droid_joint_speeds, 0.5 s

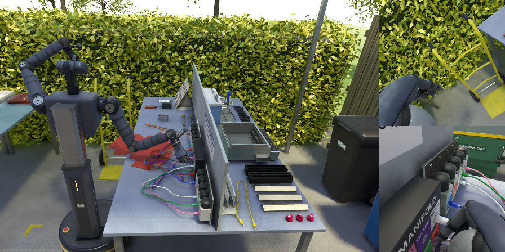R joints -4 20 106 101 153 78 -103, -127 -751 127, 4 -56 -83, -100 -7 0, 0, tips 15 40 124, 17 51 125, 7 44 69, -10 40 61, -21 40 55. L joints 129 33 -82 85 91 -99 52, 530 143 589, 0 0 -100, -100 0 0, 96, tips 15 12 123, 21 -106 124, 4 -106 125, -13 -107 122, -28 -104 102. Torso joints 760. Base. Camera -1493 -630 1081, 89 -7 -45, -6 -100 4

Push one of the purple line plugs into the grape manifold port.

[0.15, -0.06, -0.10, 0.44, -0.34, 0.42, 0.07, 0.87, -0.001, -0.034, 0.002, -0.005, 0.038, 0.003, 0.000, 0.000, 0.010, 0.000, 0.000, 0.008, -0.002, -0.001, 0.006, 0.00, 0.00, 0.00, 0.00, 0.00, 0.00, 0.00, 0.00, 0.000, 0.000, 0.000, 0.000, 0.000, 0.000, 0.000, 0.000, 0.000, 0.000, 0.000, 0.000, 0.000, 0.000, 0.000, 0.000, 0.000, 0.000, 0.000]
